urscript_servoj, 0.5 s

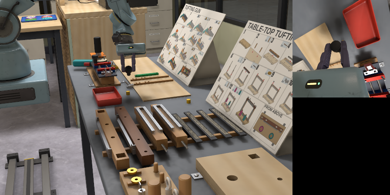R joints -6 41 4 123 -63 48 -34, 456 -35 851, -12 -50 -86, -97 26 -1, 25. Torso joints 523. Base. Camera 177 -1373 1218, 24 91 -33, 96 -27 -4
servoj([-0.0961, 0.7151, 0.0622, 2.1382, -1.0971, 0.8429, -0.5885])
rq_move(166)
set_torso([0.523])
set_base([0.000, 0.000, 0.0000])

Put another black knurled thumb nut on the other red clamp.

servoj([-0.4078, 0.8706, -0.0194, 1.8580, -0.7766, 1.6632, -0.6534])
rq_move(198)
